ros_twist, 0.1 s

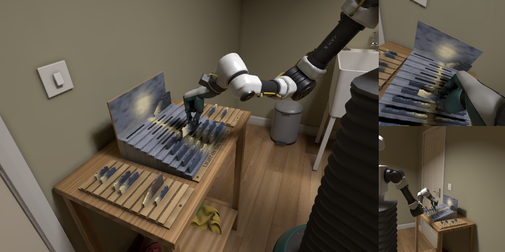R 445 -458 966, 22 1 -98, 29 -96 6, 0, tips 15 36 125, 17 51 125, 6 44 64, -10 41 58, -22 41 52. Base. Camera 800 117 1354, -44 -73 -52, -84 54 -6

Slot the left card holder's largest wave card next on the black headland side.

twist: {linear: {x: -0.130, y: -0.120, z: -0.023}, angular: {x: -0.13, y: 0.20, z: 0.21}}
gripper: {position: 0.000}
thumb: {thumb_x: 0.000, thumb_y: 0.000, thumb_z: 0.000}
index: {index_x: 0.000, index_y: 0.000, index_z: 0.000}
middle: {middle_x: 0.000, middle_y: 0.000, middle_z: 0.000}
ring: {ring_x: 0.000, ring_y: 0.000, ring_z: 0.000}
little: {little_x: 0.000, little_y: 0.000, little_z: 0.000}
cmd_vel: {linear: {x: 0.000, y: 0.000}, angular: {z: 0.00}}
